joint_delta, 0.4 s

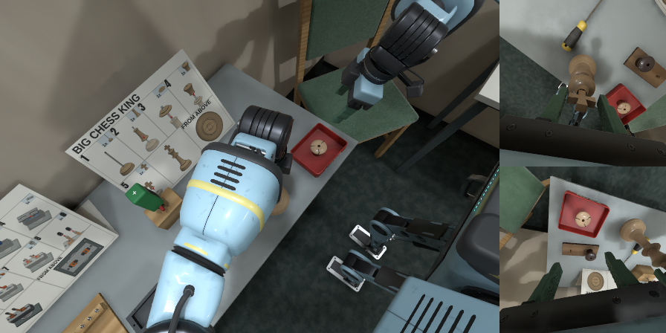R joints 113 35 -85 128 -103 85 -114, 414 -76 252, 30 17 -94, -46 89 1, 72. L joints -52 140 73 114 100 -80 -81, 434 164 223, 0 1 -100, 45 -89 -1, 51. Torso joints 454. Base. Camera 297 296 762, 33 -21 -92, -75 -65 -12

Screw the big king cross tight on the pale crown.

L517504478498511515713500 B500500500
